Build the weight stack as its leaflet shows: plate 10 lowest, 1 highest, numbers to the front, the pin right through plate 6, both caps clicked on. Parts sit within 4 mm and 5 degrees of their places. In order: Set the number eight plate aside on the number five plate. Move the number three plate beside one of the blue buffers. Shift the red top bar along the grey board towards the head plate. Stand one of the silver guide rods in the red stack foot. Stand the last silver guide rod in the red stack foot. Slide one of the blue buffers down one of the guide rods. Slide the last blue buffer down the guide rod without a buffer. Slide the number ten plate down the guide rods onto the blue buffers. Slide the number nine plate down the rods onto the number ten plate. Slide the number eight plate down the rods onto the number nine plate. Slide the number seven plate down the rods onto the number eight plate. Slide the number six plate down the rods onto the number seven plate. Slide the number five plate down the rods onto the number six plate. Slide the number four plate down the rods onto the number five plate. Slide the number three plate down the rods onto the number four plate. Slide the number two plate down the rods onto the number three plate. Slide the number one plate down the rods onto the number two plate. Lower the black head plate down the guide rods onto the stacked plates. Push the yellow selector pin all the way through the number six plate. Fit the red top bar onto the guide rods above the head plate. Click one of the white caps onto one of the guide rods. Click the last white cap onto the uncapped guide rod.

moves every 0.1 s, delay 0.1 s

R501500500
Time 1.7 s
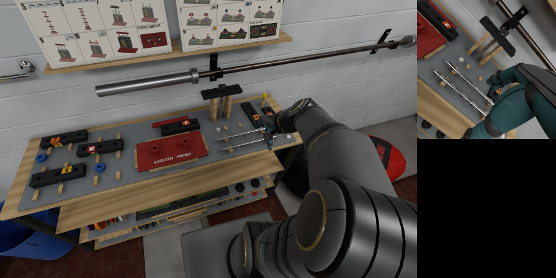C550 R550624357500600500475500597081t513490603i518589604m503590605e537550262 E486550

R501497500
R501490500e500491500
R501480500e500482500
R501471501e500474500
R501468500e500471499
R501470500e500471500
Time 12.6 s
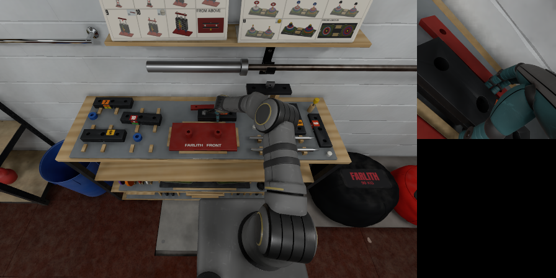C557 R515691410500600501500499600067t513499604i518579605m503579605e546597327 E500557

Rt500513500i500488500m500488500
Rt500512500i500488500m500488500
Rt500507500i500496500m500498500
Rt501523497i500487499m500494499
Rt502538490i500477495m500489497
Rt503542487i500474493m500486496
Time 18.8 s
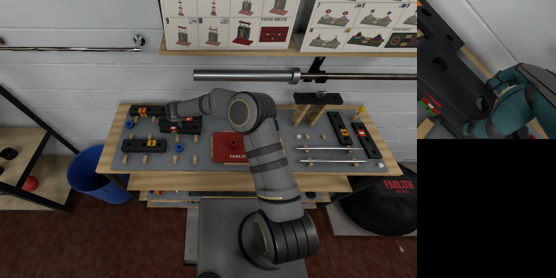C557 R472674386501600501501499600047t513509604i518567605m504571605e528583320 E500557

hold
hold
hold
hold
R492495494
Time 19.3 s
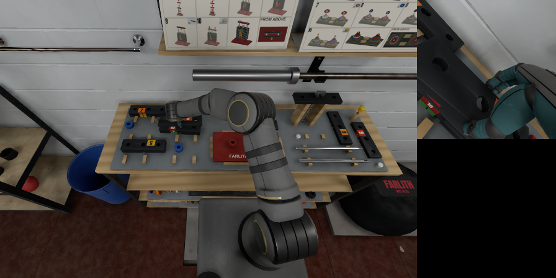C557 R471674386501600501500499600047t513509604i518567605m504571605e527584320 E500557

R482494488
R469494480
R459494474
R450494469
R443494465
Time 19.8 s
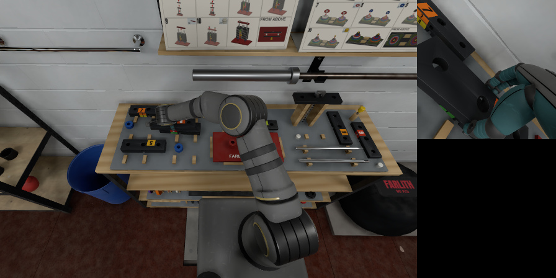C557 R462674381501600501501499600047t513509604i518567605m504571605e523585319 E500557

R439495464
R438497465
R443499469
R450502473
R461505478
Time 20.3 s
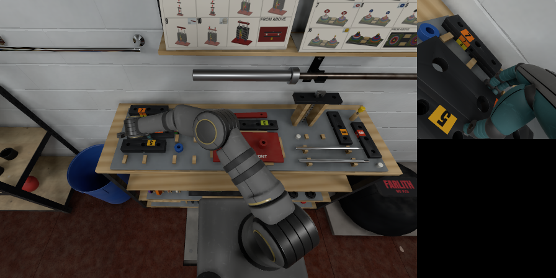C557 R439674368501600501501499600047t513509604i518567605m504571605e509592315 E500557

R472508484
R483506490
hold
hold
hold
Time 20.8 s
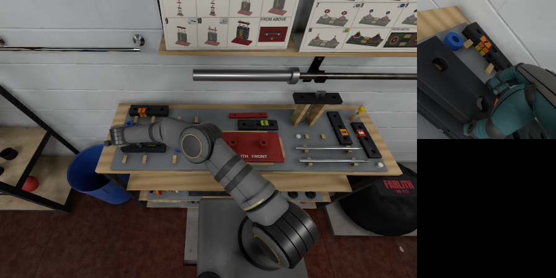C557 R429678363501600501501499600047t513509604i518567605m504571605e500600311 E500557

hold
R501502499500502500500
R500509499500504499500
R500514498500505499500t504542485
R500514498500504499500
R501512498
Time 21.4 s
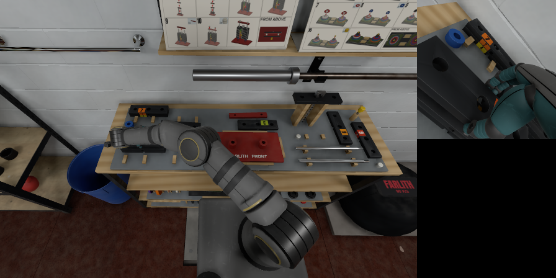C557 R429682363502600501504499600047t513509604i518567605m504571605e498604310 E500557

R502510499
R501506499
hold
R501497499
R501495499500500500500
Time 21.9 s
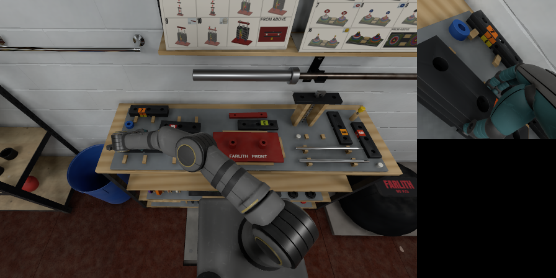C557 R429687363502600501506499600047t513509604i518567605m504571605e496608309 E500557

hold
hold
hold
R501499499t503533492i499479496m500486497
Rt501512499i500493499m500495499
Rt500499500i500501500m500501500
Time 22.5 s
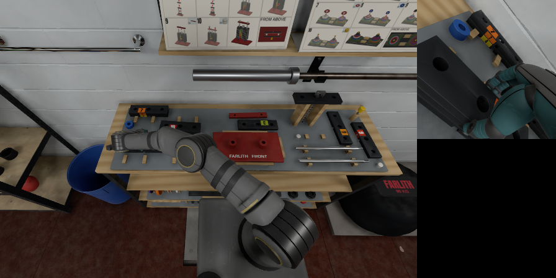C557 R429687363503600501506499600047t514509604i518567605m504571605e496609309 E500557

hold
Rt499500500i500502500m500502500
Rt499499500i500502500m500503500
Rt499495499i500505500m500506500
Rt499490499i500512500m500510500
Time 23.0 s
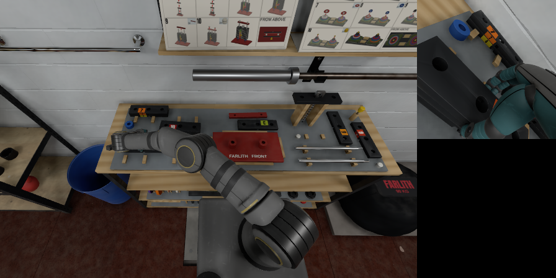C557 R428687363502600501506499600054t514505604i518570605m504573605e496609309 E500557

R502499499i500509500
Rt499496501i500505500m499504500
Rt500501501m499499500
Ri500499500
Rm500498500
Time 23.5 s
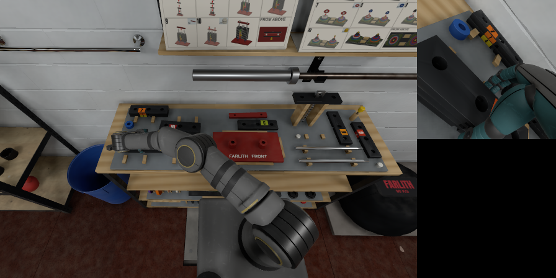C557 R429687363502600501506499600071t513497605i518580605m503581605e496609309 E500557

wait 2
R501489500
R501480500
R503475500
R508477499
R517483500
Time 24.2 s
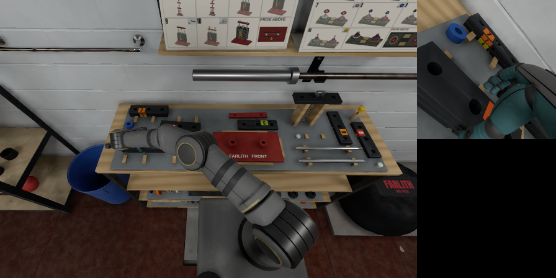C557 R429683363502600501506499600068t513499605i518579605m503580605e497606310 E500557

R528488500
R542494501
R554498501
R565501502500500500500
R572503502
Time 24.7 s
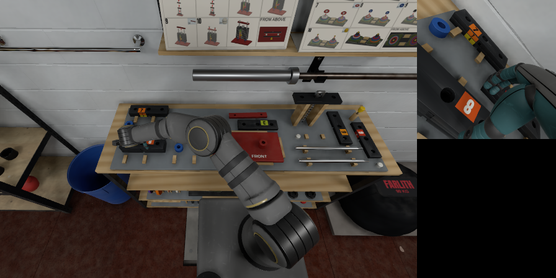C557 R439679364502600501505499600068t513499605i518579605m503580605e505594314 E500557

R575504502500500500500
R576504503500500501500
R576504503501499501500
R576503504
R576502504
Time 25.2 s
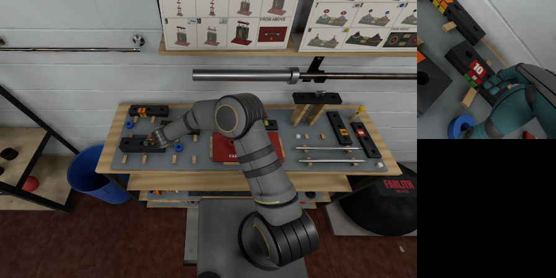C557 R467680365501600502505498600068t513499605i518579605m503580605e521580316 E500557

R576501505
R576499506499499500500
R576498507
R575497508e539485492
R575496509499499500500
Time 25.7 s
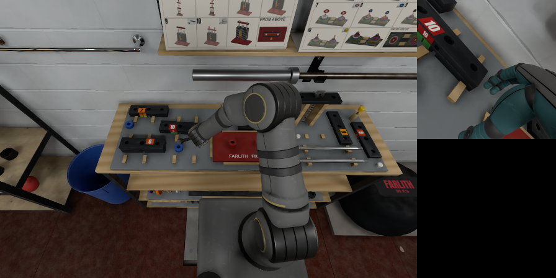C557 R496681368500600503503497600068t513499605i518579605m503580605e535570313 E500557

R575495511498499500500
R575493513
R574492514497499501500
R574490515
R573489517497499500500
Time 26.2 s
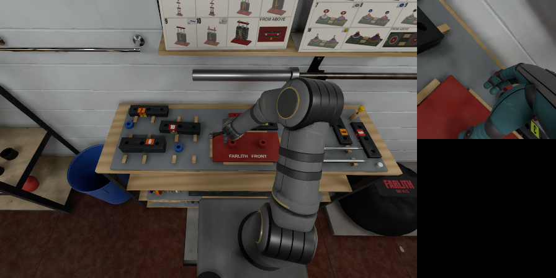C557 R525679373500600501502499600068t513499605i518579605m503580605e549566310 E500557

R573488518497499500500
R572488519
R570487519498499500500
R566488518
R559488517
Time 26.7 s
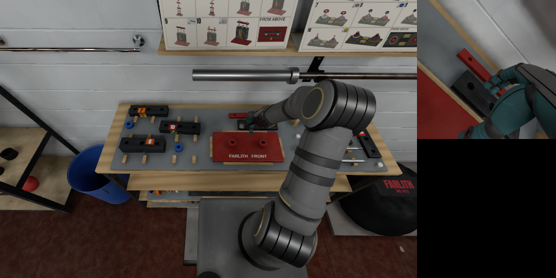C557 R552675380499600497501503600068t513499605i518579605m503580605e559566307 E500557

R549490514499500500500
R539492511
R525495507
hold
hold
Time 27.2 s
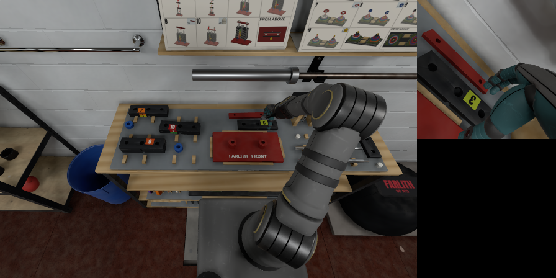C557 R571672385500600495500505600068t513499605i518579605m503580605e565568307 E500557

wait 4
R500499500
hold
hold
hold
R497503508503500500500
R493506517506500500500
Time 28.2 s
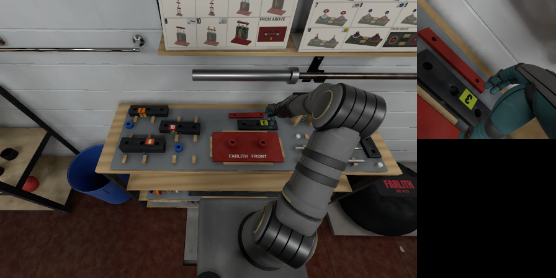C557 R572671386500600496501504600068t513499605i518579605m503580605e565568307 E500557

R489512527511500499500
R487516532515501499500
R486521535518501499500e545544506
R488523535520500500500e550556504
R492525530519500501500e548562502
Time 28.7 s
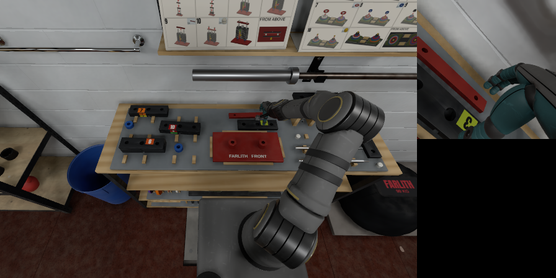C557 R567678397501599511500489599068t513499605i518579605m503580605e572576310 E500557

R495526524516500501500e539561500
R498524515512500501500e528551499
R499522508508500500500
R501519503
R500517500
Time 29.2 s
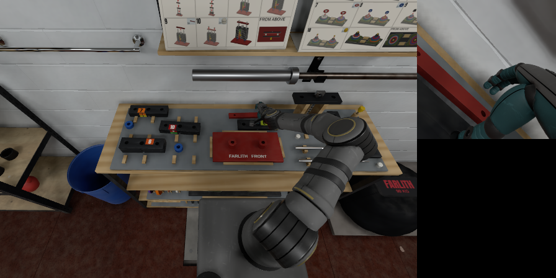C557 R565687405500596528500472596068t513499605i518579605m503580605e586597311 E500557

R501511500
hold
R500502499
hold
hold
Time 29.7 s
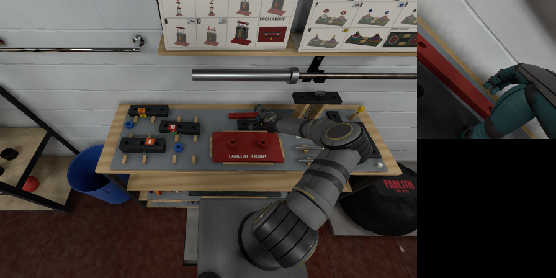C557 R565691406500596529500471596068t513499605i518579605m503580605e587602311 E500557

hold
R509499499
R517499499
R525499499
R528499500
R531499500t495500500
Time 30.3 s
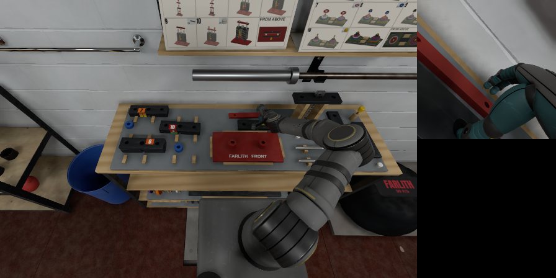C557 R569691405500596529500471596068t517499605i518579605m503580605e589602310 E500557

R530500499t494500500
R530500499t493500499
R528500499
R521499499t493500499
Rt493500499
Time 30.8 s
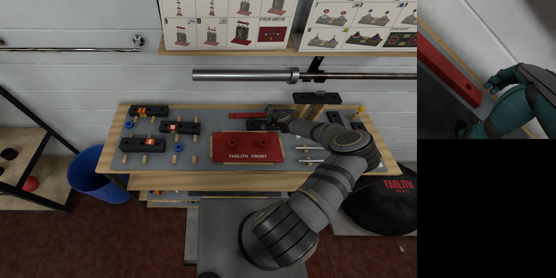C557 R579691405500596529501471596068t515499604i518579605m503580605e592604307 E500557

hold
R504499500t495500500
hold
hold
Rt495500500
R502498499
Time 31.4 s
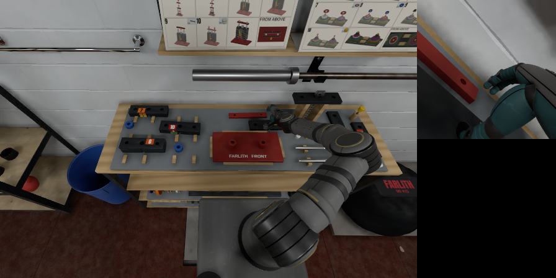C557 R581691406500596529501471596068t513499605i518579605m503580605e592605306 E500557

R501491499
R499484499500500500500
R499478499498500500500t495501499
R499478497495499501500
R500482494491498501500
R499487490487497501500t503500500
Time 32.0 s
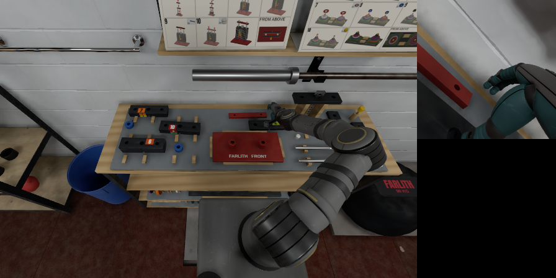C557 R581686405500596528501472596067t509500604i518579605m503580605e591599306 E500557

R499492486484498500500t504499501
R500496484482498499500t504499501
R500500484484499499500
R501501486487499499500
R501501490
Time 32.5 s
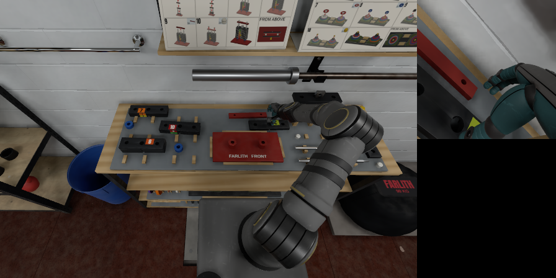C557 R580684400499600508498492600068t512499605i518579605m503580605e579586312 E500557

R501500494495500500500
hold
R501499499499500500500
hold
hold
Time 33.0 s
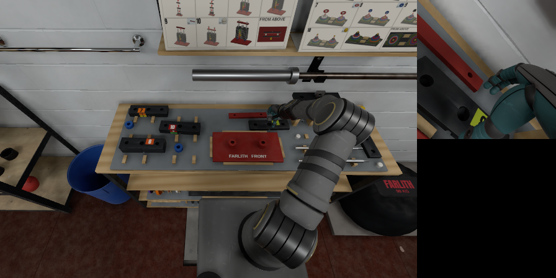C557 R580684397500600501497499600068t512499605i518579605m503580605e575584313 E500557

R500508499
R500515498
R500522498
R501523499
R501521499
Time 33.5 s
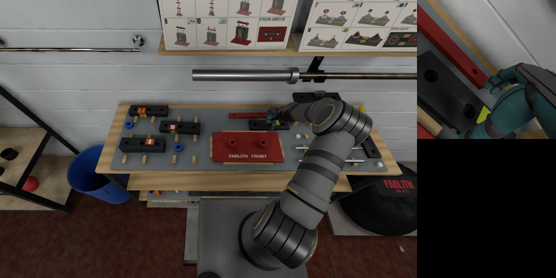C557 R580689397500600500497500600068t512499605i518579605m503580605e576587314 E500557

R501518500
R501512499
hold
hold
hold
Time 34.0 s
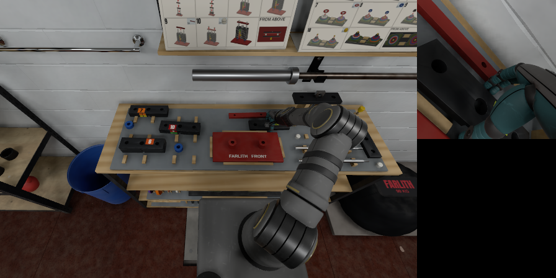C557 R580694397500600501497499600068t512499605i518579605m504580605e578592315 E500557

Rt501501500i500497500m500497500
Rt501507500i500492500m500492500
Rt500510500i500488500m500488500
Rt500510500i500488500m500488500
Rt500502500i500489500m500488500
Rt500504500i500497500m500500499
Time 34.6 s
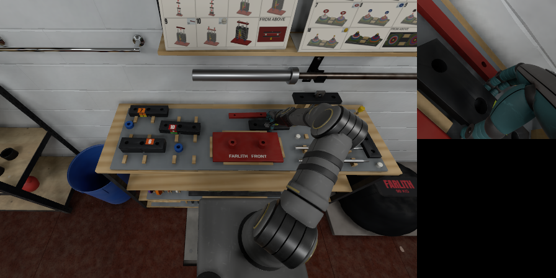C557 R580694397500600501497499600053t513504605i518569605m504570605e578592315 E500557

Rt501520498i500489498m500497499
Rt502537493i499480496m500493498
Rt503543489i499474493m500488497
hold
Rt503543487i500471492m500484497
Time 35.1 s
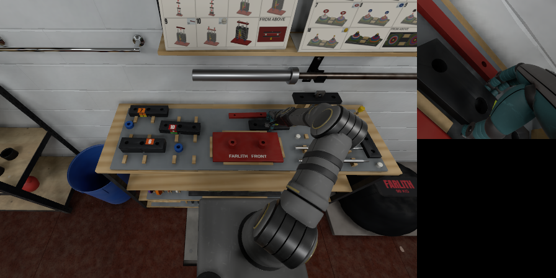C557 R580694397500600500497500600049t513507605i517568605m504569605e578592315 E500557

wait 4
R500496500
R500491500
R500484500
R499477499
R493473496
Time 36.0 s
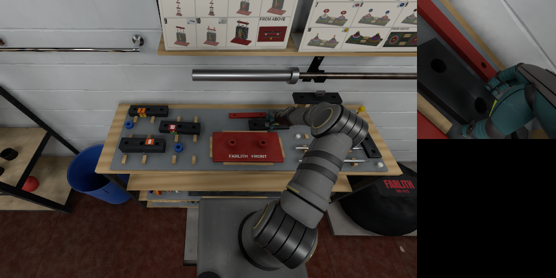C557 R580693396500600500497500600049t513507605i518567605m504569605e577591315 E500557

R484469491
R471471486
R459474481
R447478475
R440480471
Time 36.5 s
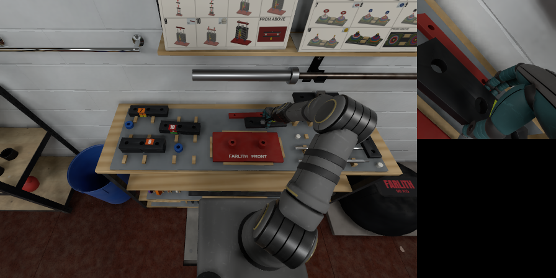C557 R571684392500600501497499600049t513507605i518567605m504569605e573581312 E500557

R435481467500500500500e471470491
R434482465e469472491
R434484463500501500500e468475490
R435485462e465477491
R434488461e463480491
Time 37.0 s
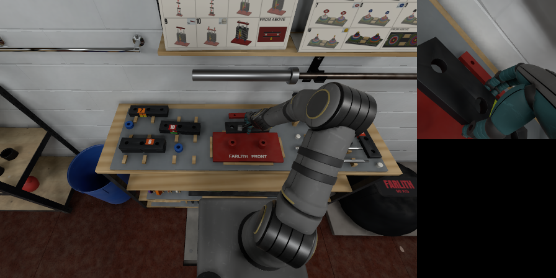C557 R545678380500600501498499600049t513507605i518567605m504569605e563569309 E500557

R435490460e463484492
R435494460e463489494
R435496460e464494497
R434500461499501501500e464498500
R434502462e464503503
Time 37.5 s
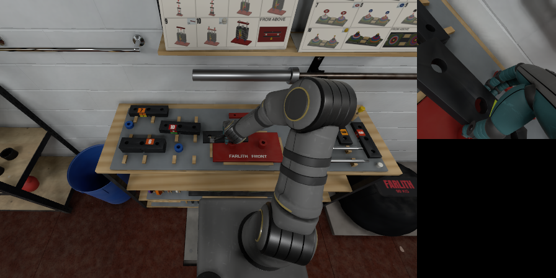C557 R520677365500600501499499600049t513507605i518567605m504569605e550563306 E500557

R433505463
R434506465499501500500
R436509466
R441511470
R451514474
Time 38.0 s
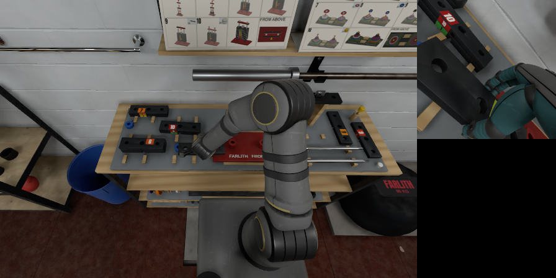C557 R494681352500600500500500600049t513507605i518567605m504569605e536566309 E500557

R462515480
R475515485
R484514490500500501500
R492514495
R497512498
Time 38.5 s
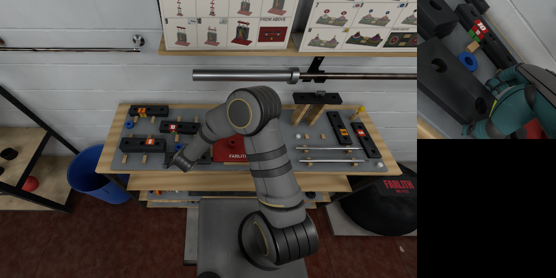C557 R481688345500600500500500600049t513507605i518567605m504569605e526574313 E500557

R500508499
hold
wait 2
R501500499t503533493i499478495m500487497
Rt501512499i499492499m500496499
Rt500499500i500501500m500501500
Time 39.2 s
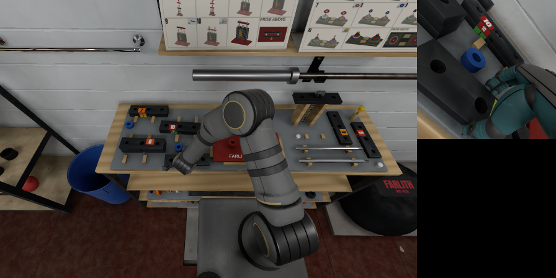C557 R480692345500600500500500600049t513507605i518567605m504569605e524577316 E500557

Rt500499500i500501500
Rt500499500i501502500m500502500
Rt500499500i500502500m500502500
Rt500495499i500505500m500506500
Rt500492499i500511500m500510500
Rt500494500i500509500
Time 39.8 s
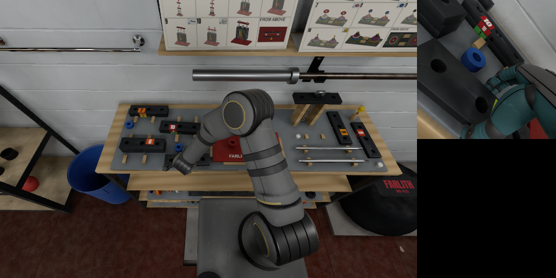C557 R480692345500600500500500600059t512502604i518573605m504575605e523578316 E500557

Rt500498500i500505500m499504500
Rm499500500
hold
Rm500499500
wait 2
R501489500
R501480500e508486493
R503474501
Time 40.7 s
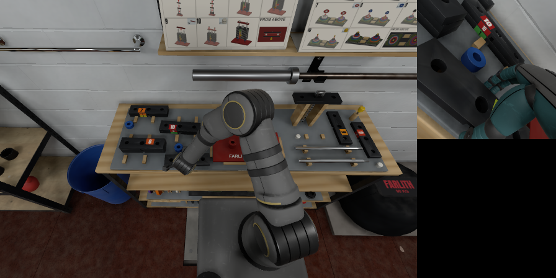C557 R480692345500600500500500600069t512498604i518580605m503580605e524577316 E500557

R507475503
R516480507
R526485513
R538490519501500500500
R548493525501499501500
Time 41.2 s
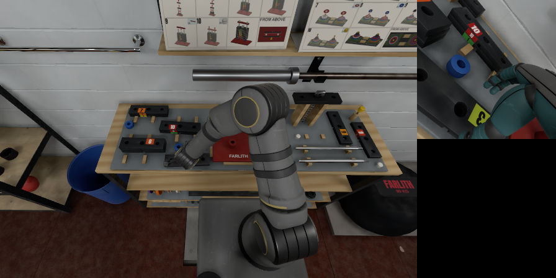C557 R484683347500600500500500600069t512498604i518580605m503580605e529570312 E500557

R556495530502498501500
R562495533502498501500
R565495535503498501500
R566494536e540497498
R565493537502499501500e540499498
